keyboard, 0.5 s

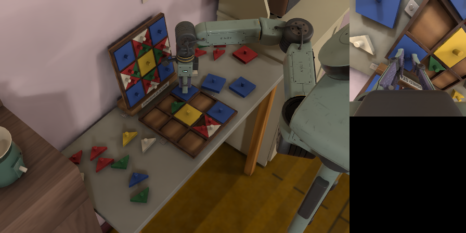R 25 1090 1038, 0 100 0, -3 0 -100, 18. Base. Camera 1133, -1 77 63, 100 1 0

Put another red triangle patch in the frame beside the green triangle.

> d11 r25 w12 z12
